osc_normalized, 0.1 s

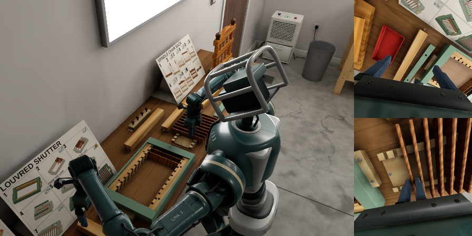R 330 -246 44, -1 0 -100, -1 -100 0, 13. L 410 413 185, 1 0 -100, 26 -97 0, 110. Base. Camera -104 829 1075, 34 -70 -63, -89 -46 3

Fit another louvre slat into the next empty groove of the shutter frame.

[0.001, 0.001, -0.006, 0.000, 0.000, 0.000, 0.77, 0.000, 0.000, 0.000, 0.000, 0.000, 0.000, -1.00, 0.000, 0.000, 0.000]
